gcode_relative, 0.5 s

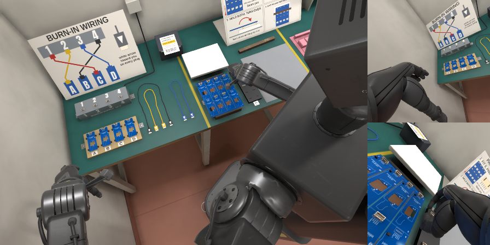R 403 -297 848, 1 -13 -99, 86 -51 7, 4, tips 14 27 90, 15 52 92, 6 36 60, -8 34 52, -18 33 46. L 414 386 1156, 0 0 -100, -100 0 0, 81, tips 13 10 103, 18 -89 104, 3 -90 105, -11 -90 102, -24 -88 86. Base. Camera 113 267 1738, 33 -26 -91, -76 -65 -9

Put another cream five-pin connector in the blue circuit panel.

T1 G91 G1 X-47.5 Y-13.3 Z-14.8 A4.0 B-1.0 C1.1 S4.5
T1 M100 (middle) 0.0 0.1 1.5
T1 M100 (ring) 0.1 0.1 1.6
T1 M100 (little) -0.2 0.0 1.0
T2 G91 G1 X-1.0 Y-0.1 Z0.4
